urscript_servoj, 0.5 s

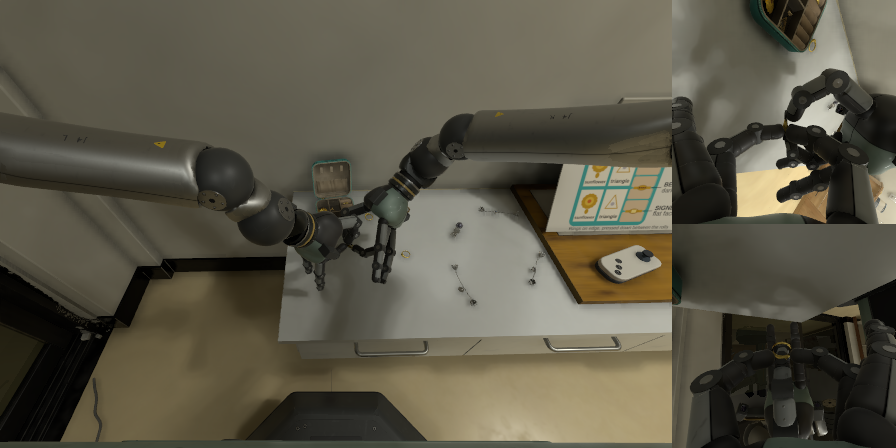R joints 102 33 -122 93 -31 53 -46, 473 -27 95, -45 65 -61, -82 -57 1, 15, tips 0 -19 129, 23 91 138, 0 14 130, -23 96 135. L joints 101 35 -108 129 -43 -23 -60, 474 -22 99, 37 -50 -78, 44 -65 62, 1, tips 0 11 129, 23 -98 133, 0 -7 131, -23 -99 132. Torso joints 280. Base. Head 0 50. Camera 131 0 579, 64 0 -77, 0 -100 0
servoj([1.7817, 0.5722, -2.1289, 1.6205, -0.5381, 0.9331, -0.8053]) # right
rq_move(224) # right
set_thumb([0.000, -0.019, 0.129]) # right
set_index([0.023, 0.091, 0.138]) # right
set_middle([0.000, 0.014, 0.130]) # right
set_ring([-0.023, 0.096, 0.135]) # right
servoj([1.7625, 0.6075, -1.8828, 2.2476, -0.7584, -0.4039, -1.0443]) # left
rq_move(254) # left
set_thumb([0.000, 0.011, 0.129]) # left
set_index([0.023, -0.098, 0.133]) # left
set_middle([0.000, -0.007, 0.131]) # left
set_ring([-0.023, -0.099, 0.132]) # left
set_torso([0.280])
set_base([0.000, 0.000, 0.0000])
set_head([0.0012, 0.8736])

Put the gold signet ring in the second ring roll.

rq_move(221) # right
set_thumb([0.000, -0.020, 0.129]) # right
set_index([0.023, 0.090, 0.138]) # right
set_middle([0.000, 0.015, 0.130]) # right
rq_move(255) # left
set_thumb([0.000, 0.007, 0.127]) # left
set_index([0.023, -0.091, 0.138]) # left
set_middle([0.000, -0.003, 0.128]) # left
set_ring([-0.023, -0.091, 0.138]) # left
set_base([0.000, 0.000, -0.0003])
set_head([-0.0009, 0.8740])
